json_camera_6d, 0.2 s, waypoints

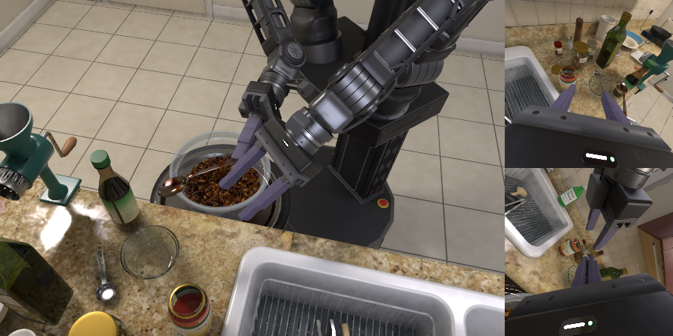R -23 -20 770, -37 83 -41, -24 -52 -82, 3. L -26 51 697, -70 66 26, -50 -72 48, 60. Camera 810, 0 -61 -79
{"right": {"position": [-0.023, -0.020, 0.770], "rotation": [0.897, 0.206, -0.391, -0.240, -0.515, -0.823], "gripper": 0.003}, "left": {"position": [-0.026, 0.051, 0.697], "rotation": [-0.506, -0.202, -0.838, -0.502, -0.722, 0.477], "gripper": 0.060}}

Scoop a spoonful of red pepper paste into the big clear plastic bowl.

{"right": {"position": [-0.015, -0.033, 0.749], "rotation": [0.838, 0.164, -0.521, -0.385, -0.499, -0.776], "gripper": 0.000}, "left": {"position": [-0.027, 0.097, 0.703], "rotation": [-0.413, -0.286, -0.865, -0.535, -0.692, 0.485], "gripper": 0.076}}
